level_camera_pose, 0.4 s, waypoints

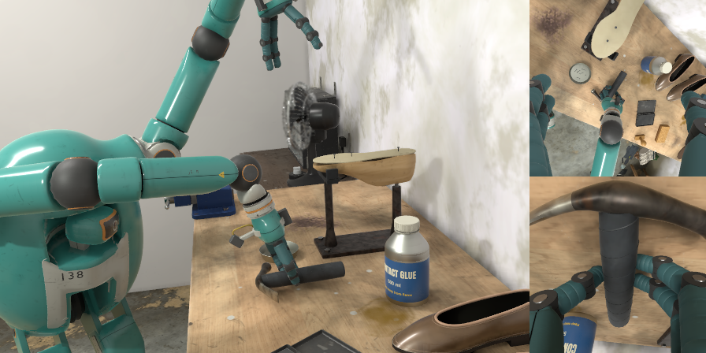R 16 483 935, 34 94 -4, -17 10 98, 25, tips 0 -20 145, 12 22 145, -12 22 147. L 56 53 1101, 30 95 -10, 59 -27 -76, 126, tips 0 75 145, 12 -74 147, -12 -74 147. Camera 1396, -2 28 96, 100 8 0
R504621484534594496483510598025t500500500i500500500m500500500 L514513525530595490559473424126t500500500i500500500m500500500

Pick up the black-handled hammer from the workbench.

R505603486546588491471525592010t500525488i500485495m500474489 L515516525532594491568470433126
